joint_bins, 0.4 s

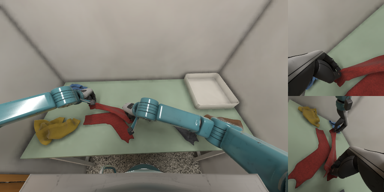R joints 46 12 -71 110 22 -78 37, 382 69 880, 0 0 -100, 73 69 0, 0, tips 14 38 125, 19 50 125, 5 49 125. L joints 58 64 -77 116 30 -63 73, 476 298 882, 0 0 -100, -99 -13 0, 0, tips 15 -42 122, 21 -56 125, 4 -53 123. Torso joints 338. Base. Head 0 52. Camera 132 0 1387, 62 0 -79, 0 -100 0

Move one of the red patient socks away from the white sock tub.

118 124 119 125 113 132 134 0 128 128 128 128 128 128 128 128 128 116 135 125 131 116 137 136 0 128 128 128 128 128 128 128 128 128 128 128 128 128 128 128
